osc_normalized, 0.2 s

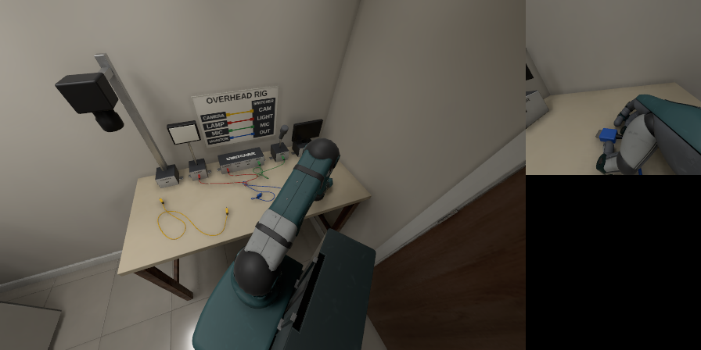R 51 -655 862, 50 -60 -62, -77 -64 0, 19, tips 17 23 107, 17 70 107, 6 44 74. Base. Head -59 47. Camera -19 104 1629, 36 -59 -73, -86 -52 0

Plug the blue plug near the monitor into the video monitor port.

[0.003, -0.009, -0.017, 0.000, 0.000, 0.000, 0.60, 0.000, 0.000, 0.000, 0.000, 0.000, 0.000, 0.000, 0.000, 0.000, 0.000, 0.000, 0.000, 0.000, 0.000]
